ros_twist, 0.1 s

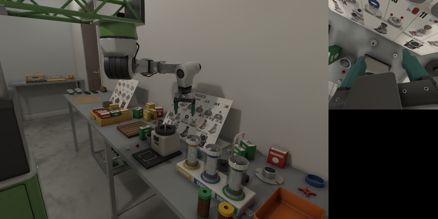R 658 -53 192, 17 13 -98, 59 -81 -1, 80. Base. Camera 23 -685 483, 59 75 -30, 79 -62 1

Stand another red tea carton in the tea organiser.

twist: {linear: {x: 0.108, y: -0.273, z: 0.020}, angular: {x: 0.04, y: -0.07, z: -0.42}}
gripper: {position: 0.080}
cmd_vel: {linear: {x: 0.000, y: 0.000}, angular: {z: 0.00}}
